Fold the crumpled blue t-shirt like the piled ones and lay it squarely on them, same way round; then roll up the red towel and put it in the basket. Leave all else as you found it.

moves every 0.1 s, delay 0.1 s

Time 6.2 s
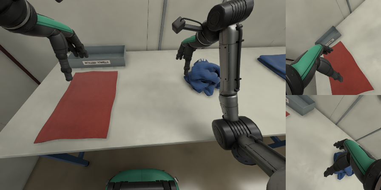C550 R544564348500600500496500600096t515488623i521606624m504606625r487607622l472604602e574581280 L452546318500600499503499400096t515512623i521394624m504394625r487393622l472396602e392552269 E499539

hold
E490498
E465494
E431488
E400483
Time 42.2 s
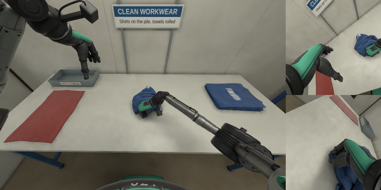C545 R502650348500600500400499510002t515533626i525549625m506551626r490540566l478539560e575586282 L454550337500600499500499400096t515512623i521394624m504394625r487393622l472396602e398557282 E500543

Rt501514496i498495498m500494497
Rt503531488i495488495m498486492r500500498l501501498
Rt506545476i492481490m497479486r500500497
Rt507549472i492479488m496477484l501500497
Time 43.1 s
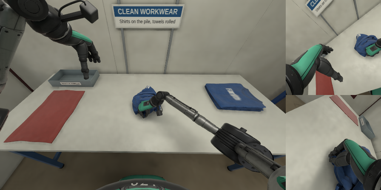C545 R502650348499600500400499510000t514535625i524546624m506549626r491540560l479539555e575586282 L454550336500600499500499400096t515512623i521394624m504394625r487393622l472396602e398557282 E500543

Rt508549472r500501497l500501498
Rl500500498
Rr499501498l500501498
Rr499501499
Rl500501499
Rr500502499
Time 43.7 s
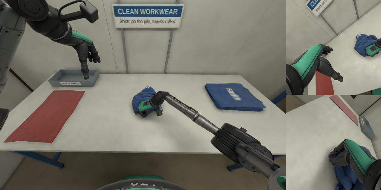C545 R502650348499600500400499510000t512535625i523545624m506550626r490542556l478542551e575586282 L454550336500600499500499400096t515512623i521394624m504394625r487393622l472396602e398557282 E500543

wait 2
R500503500
hold
R501501499
R502497498499501499500
R504492496499502499500
R505486495500503500500
R507484494500503500500
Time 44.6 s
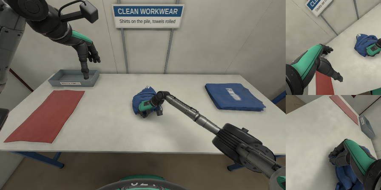C545 R503648347500600500401500511000t512535625i523545624m506550626r490543556l478542551e576586281 L454550336500600499500499400096t515512623i521394624m504394625r487393622l472396602e398557281 E500543

R510482494500503500500
R512482495500504500500
R513483496499504500500
R515485496499504500500
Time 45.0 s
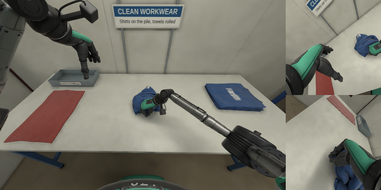C545 R507641345500600500401500516000t512535625i523545624m506550626r490543556l478542551e583585279 L454550336500600499500499400096t515512623i521394624m504394625r487393622l472396602e398557282 E500543

R517486497500504500500
R519487498500504500500
R519487498500504500500
R519487498500504500500
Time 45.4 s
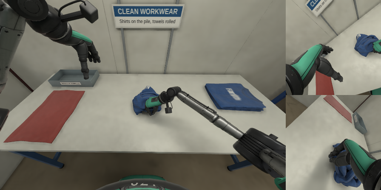C545 R514635343500600500402500522000t512535625i523545624m506550626r490543556l478542551e591584276 L454550336500600499500499400096t515512623i521394624m504394625r487393622l472396602e398557282 E500543

R519487498499504499500
R519487497499504499500
R518486498500505500500
R519487498500505500500
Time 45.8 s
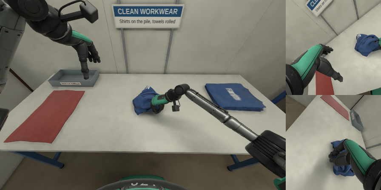C545 R522629343501600499404501528000t512536625i523545624m506550626r490543556l478542551e597581273 L454550336500600499500499400096t515512623i521394624m504394625r487393622l472396602e398557282 E500543

R519487498500504500500
R519487497500504500500
R519487497500504500500
R518488498500504500500
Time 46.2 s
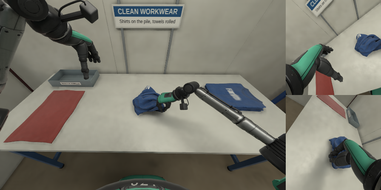C545 R531624342500600500406500535000t512536625i523545624m506550626r490543556l478542551e604578269 L454550336500600499500499400096t515512623i521394624m504394625r487393622l472396602e398557282 E500543

R516489499500504500500
R513491499499503500500
R509493499499502500500
R505495499
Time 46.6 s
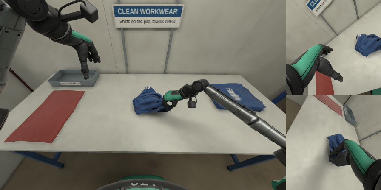C545 R538619341500600500408500540000t512536625i523545624m506550626r490543556l478542551e608575266 L454550336500600499500499400096t515512623i521394624m504394625r487393622l472396602e398557282 E500543

hold
R501500500
hold
hold
hold
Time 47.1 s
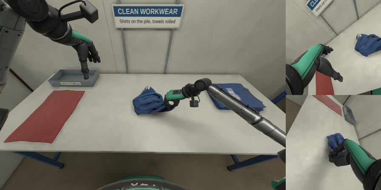C545 R539618341500600499408501540000t512536625i523545624m506550626r490543556l478542551e609575265 L454550336500600499500499400096t515512623i521394624m504394625r487393622l472396602e398557282 E500543

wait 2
Li501500500r500508501l500502501
Li502500500m501500500r500538496l502520507
Li502500500m502500500r502563471l505551498
Lr502552450l507561471
Lr502525452l505540452
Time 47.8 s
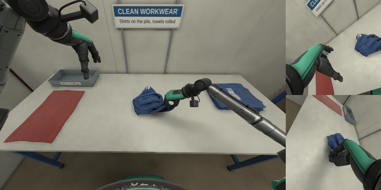C545 R539618341500600499408501540000t512536625i523545624m506550626r490543556l478542551e609575265 L454550336500600499500499400096t515512623i523394624m505394625r488448605l475436606e398557282 E500543

Lr501504474l502513463
Ll500499486
Ll501500497
Lr500500499l501500498
L501502500500501500500t500495501i500509501m500506500l500500497
